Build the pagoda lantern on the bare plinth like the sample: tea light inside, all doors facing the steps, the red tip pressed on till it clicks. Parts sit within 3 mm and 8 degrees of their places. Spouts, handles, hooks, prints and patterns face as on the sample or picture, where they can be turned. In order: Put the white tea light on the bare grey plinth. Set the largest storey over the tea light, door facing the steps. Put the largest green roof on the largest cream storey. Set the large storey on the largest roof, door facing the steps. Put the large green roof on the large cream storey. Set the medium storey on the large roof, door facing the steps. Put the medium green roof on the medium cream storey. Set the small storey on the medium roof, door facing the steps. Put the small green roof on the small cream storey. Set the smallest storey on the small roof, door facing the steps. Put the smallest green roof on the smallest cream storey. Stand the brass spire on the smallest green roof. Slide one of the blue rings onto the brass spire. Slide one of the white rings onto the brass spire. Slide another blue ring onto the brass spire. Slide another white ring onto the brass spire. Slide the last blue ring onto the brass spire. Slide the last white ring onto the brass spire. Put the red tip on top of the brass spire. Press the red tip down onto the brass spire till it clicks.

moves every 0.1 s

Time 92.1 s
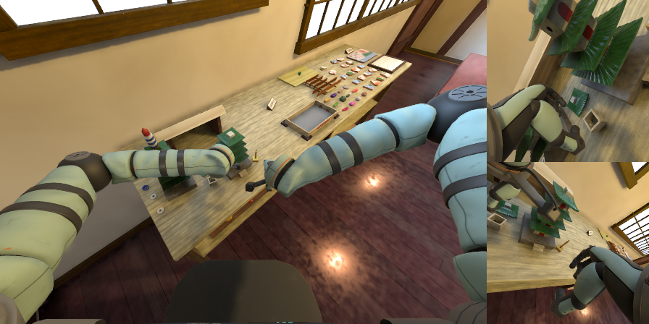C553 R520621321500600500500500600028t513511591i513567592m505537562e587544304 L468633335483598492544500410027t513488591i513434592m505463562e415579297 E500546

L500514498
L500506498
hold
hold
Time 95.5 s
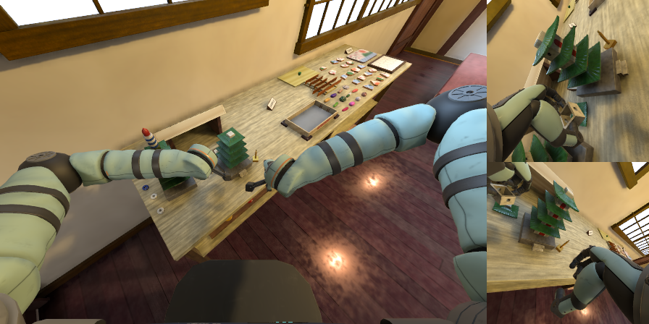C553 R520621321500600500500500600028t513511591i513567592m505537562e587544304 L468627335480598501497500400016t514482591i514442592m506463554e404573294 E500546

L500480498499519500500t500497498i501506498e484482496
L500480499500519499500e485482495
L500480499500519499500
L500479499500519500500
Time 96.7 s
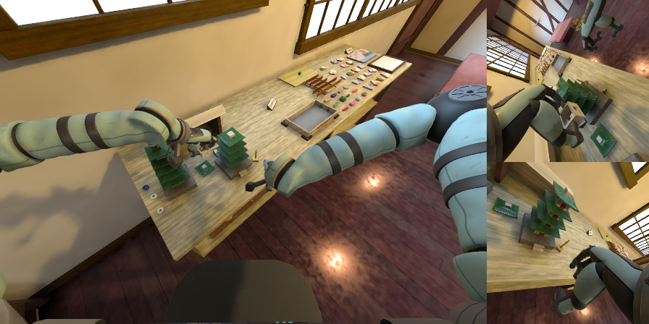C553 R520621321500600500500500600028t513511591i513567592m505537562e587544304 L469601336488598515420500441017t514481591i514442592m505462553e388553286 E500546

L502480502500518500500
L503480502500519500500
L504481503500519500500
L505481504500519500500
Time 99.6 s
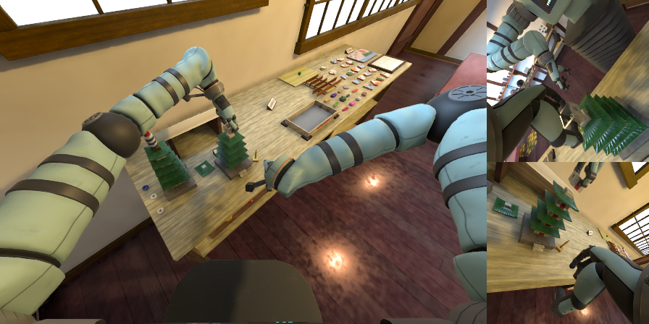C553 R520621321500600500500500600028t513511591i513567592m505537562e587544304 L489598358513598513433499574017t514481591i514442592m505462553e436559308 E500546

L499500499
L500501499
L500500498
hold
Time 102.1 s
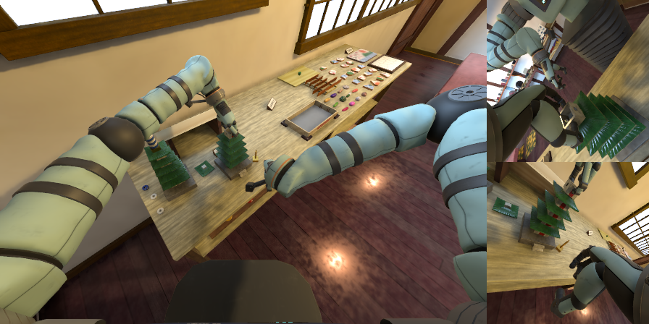C553 R520621321500600500500500600028t513511591i513567592m505537562e587544304 L489603358514598513434499575017t514481591i514442592m505462553e437562307 E500546

hold
hold
hold
Rt501506499i501495499 Lt499499499i501503499
L499499498t500501500i500501500
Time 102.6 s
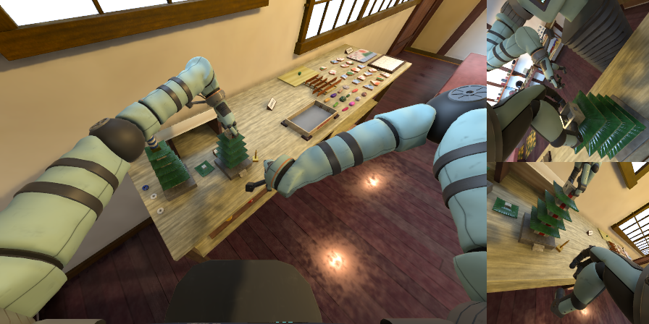C553 R520621321500600500500500600027t513512591i513566592m505537562e587544304 L489604358514598513434499575017t514482591i514442592m505462553e437562307 E500546

Ri500495500 Li500499500
Ri501495500 L500498498t500502500i500498500
Ri500496500 L500497498t500502500i500497500
R498498499 L500494499t500503500i500497500
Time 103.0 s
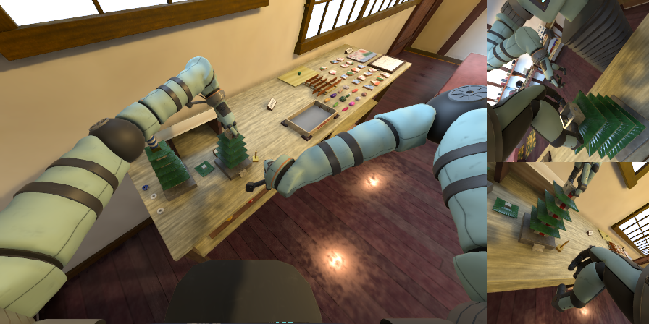C553 R520621321500600500500500600019t514517590i514560591m505537562e587544304 L489604358514598513434499575020t514484591i514440592m505462553e437562307 E500546

R489499500501499499500t500502500e488499505 L499488499t499504500i499495500m500501503
R477500501501497499500t499500500i500499500e478501508 L498481498500499500500t500502499i499497499m500501506
R464500503500491499500t500502500i501497499m500500499e470504509 L489472500499494500500m500501506
R453500505500486498500i500500501m499500500 L479467502499489501500m500500505
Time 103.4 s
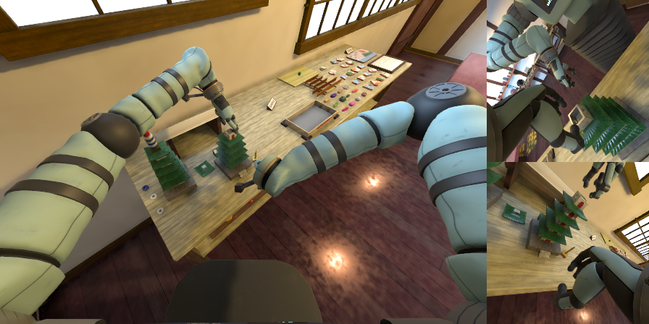C553 R510621322501600500493500600017t514518590i514558591m505537562e578544307 L487596358513598513431500572024t513487590i513436592m505463558e434559307 E500546

R448502507501484497500t500502500i500498500m500500499 L474475504498485502500t500499500m500500504
R448503510501482498500i499501500m500500501 L473486505498482501500
R450505515501482498500i500501500 L474494504497481501500
R452508519501482498500 L475497504497481502500
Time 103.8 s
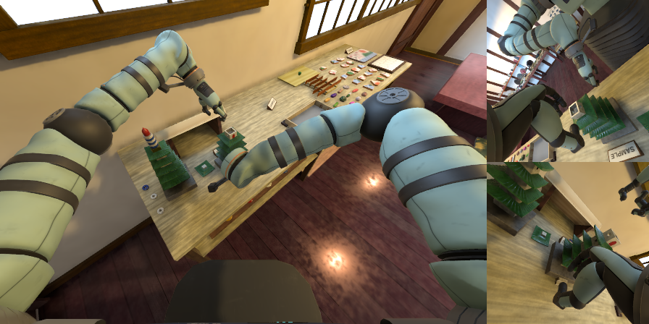C553 R488623327506600501468500595015t514520590i514558591m505537562e562549309 L476589360507599512415500553024t513486590i513436591m505463562e423556306 E500546

R455510524501481498500e468515499 L475499504497481502500
R459511528502481499500e469515497 L475500504498481501500
R462513532503482499500 L475501503498482501500
R466515534502483499500 L476502502497482500500
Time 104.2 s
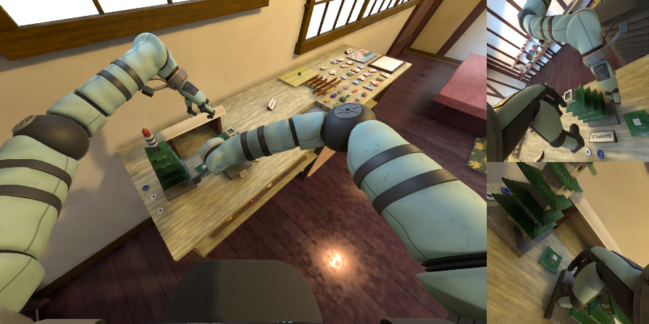C553 R472628337508600504446501584015t514520590i514558592m505537563e547555308 L466590363503599510404500529024t513486590i513436591m505463562e412557302 E500546

R471517531502485500500 L476502501497481500500
R476517526502488500500 L475502500497481501500
R486514517502493500500 L476502498497481501500
R494509508 L476502497497481500500
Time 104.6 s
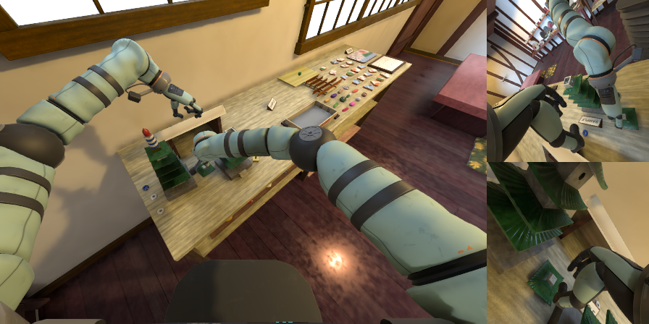C553 R459636350509599507431501572015t514520590i514558592m505537563e535564303 L454592363500600506400500501024t513486590i513436591m505463562e402557296 E500546

R499505502 L476501496498482499500
L476502494498482499500
L477503493497481500500e478496482
L477503492497481500500
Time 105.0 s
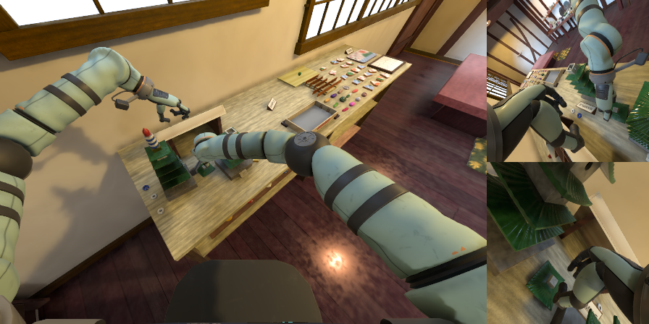C553 R458639351509599508430500571015t514520590i514558592m505537563e534566303 L443593362500600502404500472024t513486590i513436591m505463562e392557289 E500546

L477503490497481499500
L478503489498481498500
L479504487498482498500
L479504487497482498500
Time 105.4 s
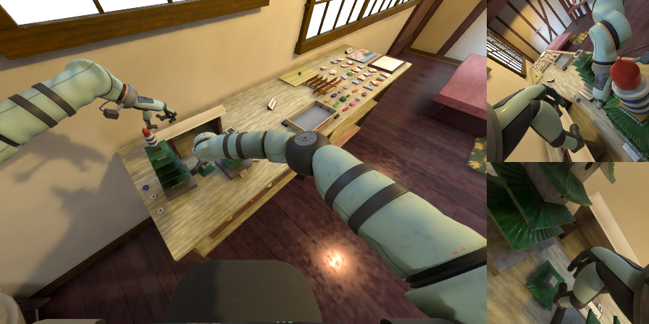C553 R458638351509599508430500571015t514520590i514558592m505537563e534566303 L432596357502600498418500443024t513486590i513436591m505463562e383555279 E500546

L480506487497481498500
L481507487498481499500
L481509486498481499500
L482511486498481498500
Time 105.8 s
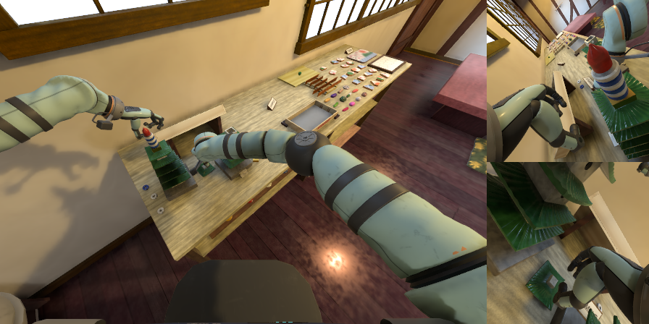C553 R458638351509599508430500571015t514520590i514558592m505537563e534566303 L423599351506600495438500422024t513486590i513436591m505463562e376552269 E500546

L484512486498482497500
L485513486499482497500
L486514486499481498500
L487515486499481498500
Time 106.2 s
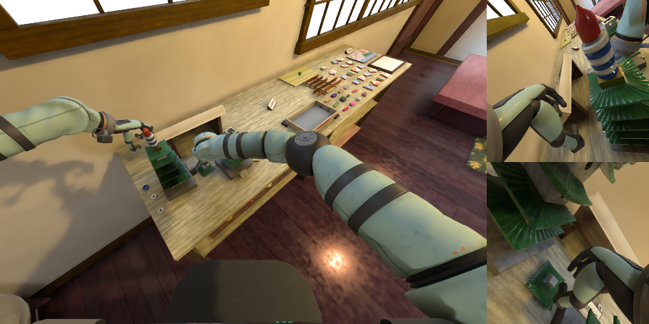C553 R458638351509599508430500571015t514520590i514558592m505537563e534566303 L416606345511599496463500407024t513486590i513436591m505463562e372549260 E500546

L488515486499481497500
L489517486499481497500
L489518486499481498500
L490517486500481498500
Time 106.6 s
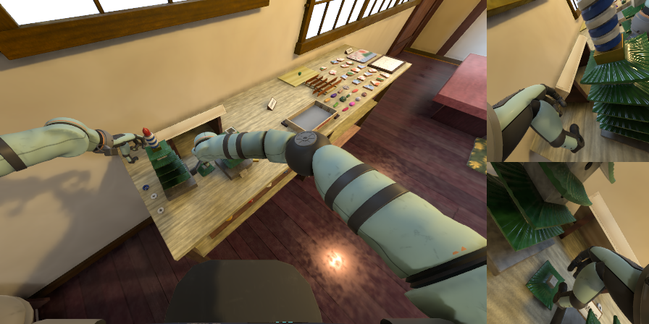C553 R458638351509599508430500571015t514520590i514558592m505537563e534566303 L410614340516599498491500400024t513486590i513436591m505463562e370548254 E500546

L491518486500481497500
L492519487500481497500
L492519487501481497500
L492519488501481498500
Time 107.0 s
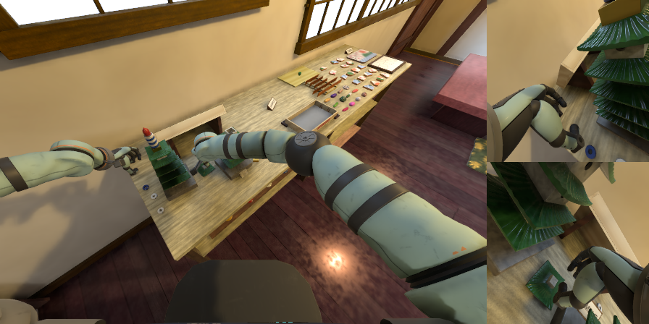C553 R458638351509599508430500571015t514520590i514558592m505537563e534566303 L407622335520598503516500401024t513486590i513436591m505463562e369550250 E500546

L493520487501481498500
L493522487501481497500
L493528487501483498500
L493531489501487499500
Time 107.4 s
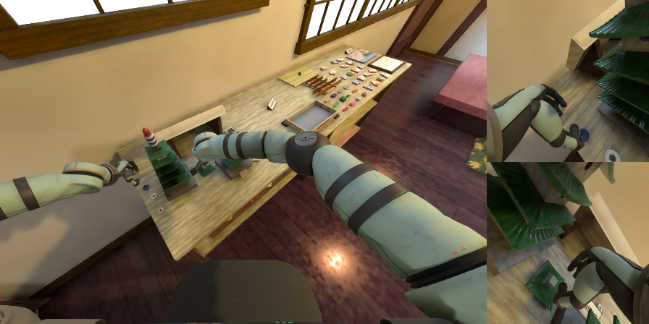C553 R458638352509599508430500571015t514520590i514558592m505537563e534566303 L403634329522597511545500411024t513486590i513436591m505463562e368557248 E500546

L495524493501492499500
L499515496
L501506498
hold
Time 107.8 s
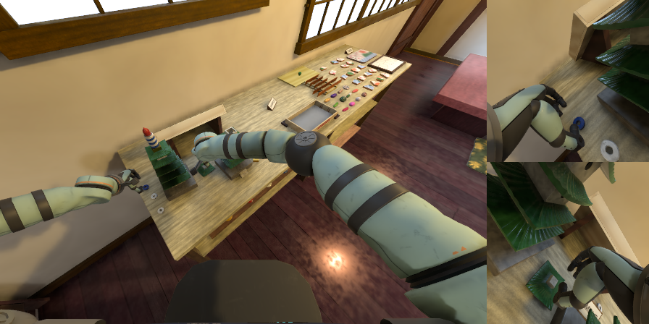C553 R458638351509599508430500571015t514520590i514558592m505537563e534566303 L401642328522597514552500414024t513486590i513436591m505463562e369563247 E500546

L501498499
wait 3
R502498498
L502498500
R502498499
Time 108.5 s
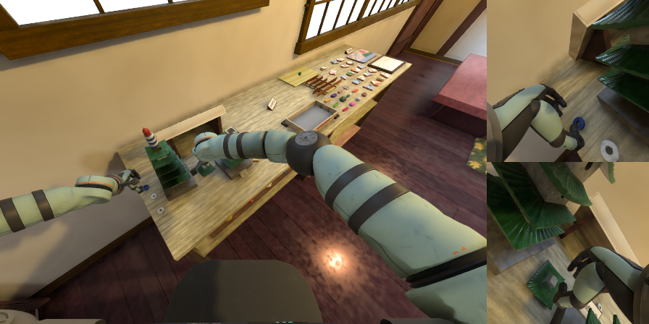C553 R459638351509599508430500571015t514520590i514558592m505537563e534566303 L402642328522597513552500414024t513486590i513436591m505463562e369563247 E500546

hold
hold
R501505498
R501512498
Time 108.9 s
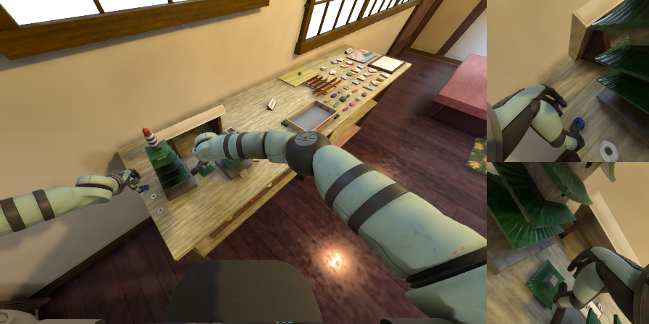C553 R459640351509599508430500571015t514520590i514558592m505537563e534567303 L402642328522597513552500414024t513486590i513436591m505463562e369563247 E500546

R501515499
R502516499
R502512498
R501507498
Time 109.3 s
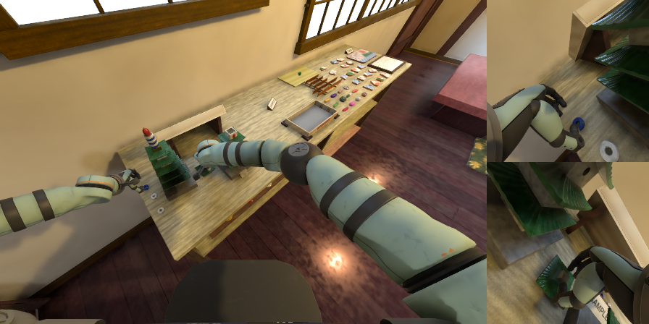C553 R459647351509599508430500571015t514520590i514558592m505537563e532572300 L402642328522597513552500414024t513486590i513436591m505463562e369563247 E500546

R501503499
hold
hold
hold
Rt500505500i500495500
